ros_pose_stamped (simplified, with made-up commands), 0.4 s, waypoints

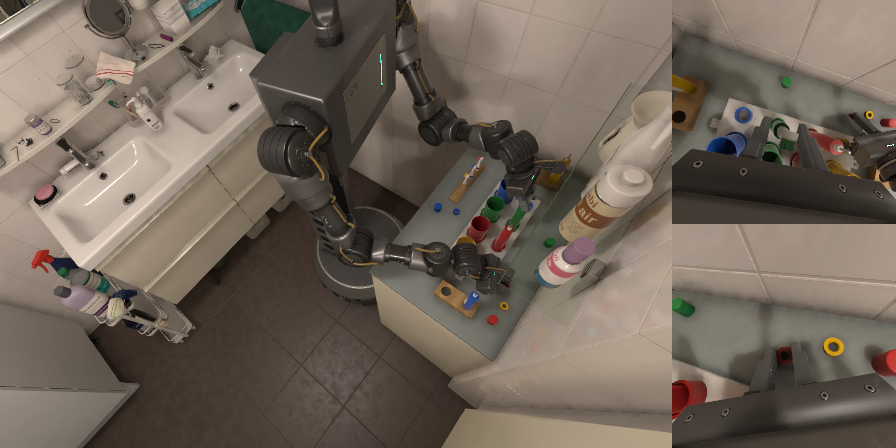R 636 -144 16, 67 17 -73, 24 -97 0, 21. L 598 63 171, 44 -5 -90, -11 -99 0, 36. Base. Camera 470 -590 1093, -34 34 -88, 87 47 -16
right_pose: {position: {x: 0.6359, y: -0.1436, z: 0.0156}, orientation: {x: -0.922, y: -0.114, z: -0.367, w: 0.047}}
right_gripper: {position: 0.0214}
left_pose: {position: {x: 0.5978, y: 0.0627, z: 0.1715}, orientation: {x: 0.973, y: -0.054, z: 0.225, w: 0.013}}
left_gripper: {position: 0.0362}
base: {forward: 0.0000, left: 0.0000, turn_left: 0.000}

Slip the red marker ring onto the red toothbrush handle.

right_pose: {position: {x: 0.6338, y: -0.1412, z: 0.0402}, orientation: {x: -0.922, y: -0.114, z: -0.367, w: 0.047}}
right_gripper: {position: 0.0180}
left_pose: {position: {x: 0.5987, y: 0.0634, z: 0.1929}, orientation: {x: 0.973, y: -0.058, z: 0.225, w: 0.014}}
base: {forward: -0.0002, left: 0.0000, turn_left: 0.000}
